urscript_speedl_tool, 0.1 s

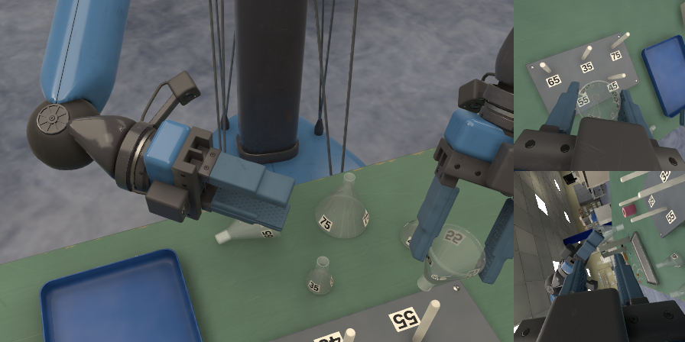R 20 417 320, 94 9 -33, -3 98 17, 40. L 180 428 271, -29 83 -47, -95 -20 25, 54. Camera 1439, 0 76 65, 100 0 0

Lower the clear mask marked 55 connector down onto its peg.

speedl(in_tool([0.000, 0.000, 0.000, 0.00, 0.00, 0.00]), a=5) # right
rq_move(147) # right
speedl(in_tool([-0.011, -0.014, 0.033, 0.34, -0.09, 0.45]), a=5) # left
rq_move(125) # left
